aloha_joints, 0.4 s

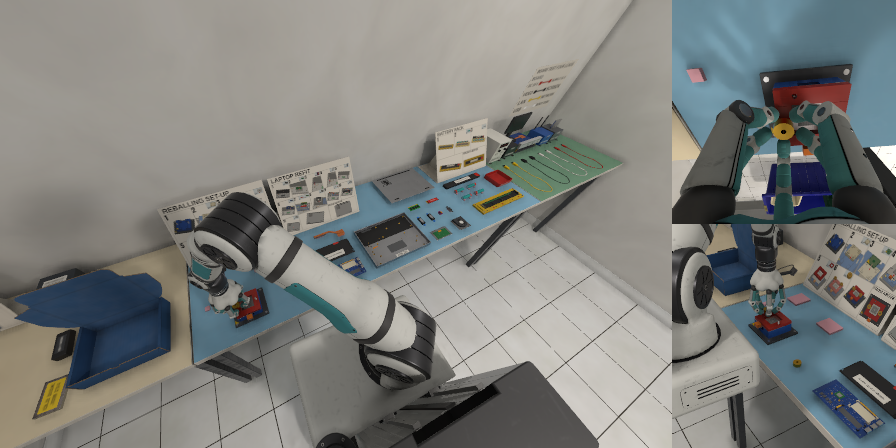R joints -45 50 97 0 33 -168, 443 391 66, 0 -1 -100, -83 -55 1, 32, tips 0 -24 147, 23 -7 146, 14 20 146, -15 19 147, -23 -8 147. Torso joints 775. Base. Camera 13 160 916, 59 -25 -77, -39 -92 0
[-0.794, 0.873, 1.701, -0.001, 0.572, -2.934, 0.20, 0.000, -0.024, 0.147, 0.023, -0.007, 0.146, 0.014, 0.020, 0.146, -0.015, 0.019, 0.147, -0.023, -0.008, 0.147, 0.775, 0.000, 0.000, 0.000]

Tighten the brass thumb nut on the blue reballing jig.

[-0.794, 0.873, 1.698, 0.001, 0.575, -2.871, 0.15, 0.000, -0.019, 0.147, 0.019, -0.006, 0.146, 0.012, 0.017, 0.146, -0.012, 0.015, 0.147, -0.018, -0.006, 0.147, 0.775, 0.000, 0.000, 0.000]
